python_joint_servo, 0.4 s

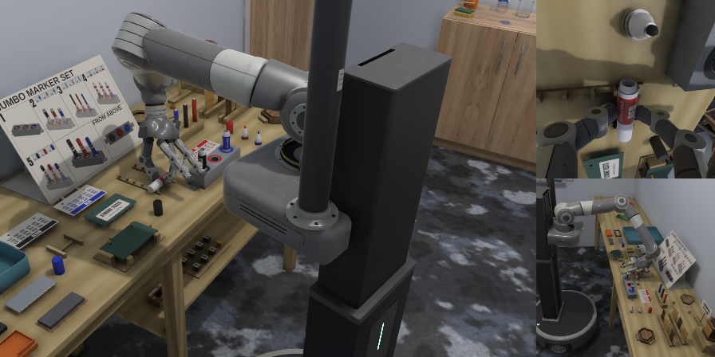R joints -23 77 -50 81 37 88 99, 598 -36 830, -29 20 -94, -95 -22 24, 20, tips 0 -22 176, 30 125 157, 0 21 179, -30 124 157. Torso joints 862. Camera -494 801 1717, 53 -64 -55, -75 -66 4
arm.servo_j([-0.394, 1.348, -0.867, 1.416, 0.649, 1.538, 1.723])
arm.gripper.move(0.020)
arm.move_thumb(0.000, -0.022, 0.176)
arm.move_index(0.030, 0.125, 0.157)
arm.move_middle(0.000, 0.021, 0.179)
arm.move_ring(-0.030, 0.124, 0.157)
torso.move(0.862)

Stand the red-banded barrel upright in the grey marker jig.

arm.servo_j([-0.396, 1.339, -0.870, 1.420, 0.638, 1.545, 1.724])
arm.gripper.move(0.005)
arm.move_thumb(0.000, -0.018, 0.174)
arm.move_index(0.030, 0.117, 0.164)
arm.move_middle(0.000, 0.013, 0.176)
arm.move_ring(-0.030, 0.116, 0.164)
